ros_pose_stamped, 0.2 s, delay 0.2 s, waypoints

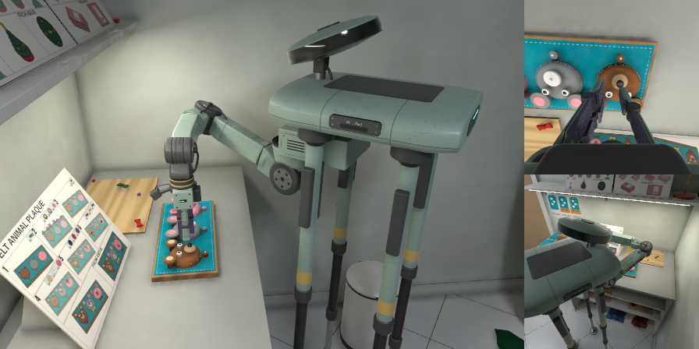R 397 309 98, 0 0 -100, -67 75 0, 24. Base. Camera -307 1060 752, 47 -77 -43, -85 -52 1
pose: {position: {x: 0.3974, y: 0.3089, z: 0.0979}, orientation: {x: -0.357, y: 0.934, z: 0.000, w: 0.001}}
gripper: {position: 0.0239}
base: {forward: 0.0000, left: 0.0000, turn_left: 0.000}

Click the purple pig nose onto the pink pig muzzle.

pose: {position: {x: 0.4469, y: 0.2862, z: 0.1106}, orientation: {x: -0.356, y: 0.934, z: 0.001, w: 0.001}}
base: {forward: -0.0003, left: 0.0000, turn_left: 0.000}
